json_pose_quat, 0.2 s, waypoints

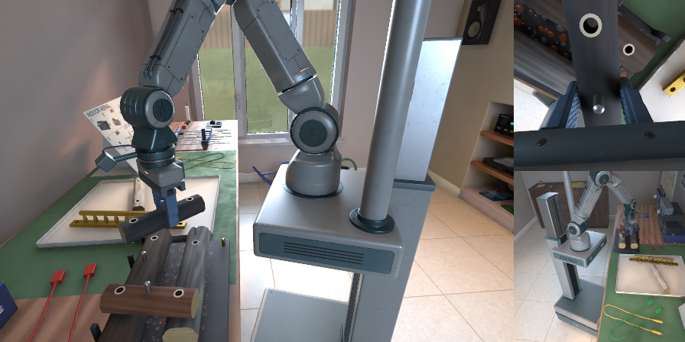R 340 265 150, 1 0 -100, 84 -54 0, 41. Base. Camera 30 674 461, 24 -88 -41, -97 -26 -2
{"arm": {"position": [0.340, 0.265, 0.150], "rotation": [0.001, 0.878, 0.478, 0.003], "gripper": 0.041}, "base": [0.000, 0.000, 0.000]}

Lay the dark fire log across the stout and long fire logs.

{"arm": {"position": [0.330, 0.270, 0.150], "rotation": [0.000, 0.877, 0.480, 0.002], "gripper": 0.001}}
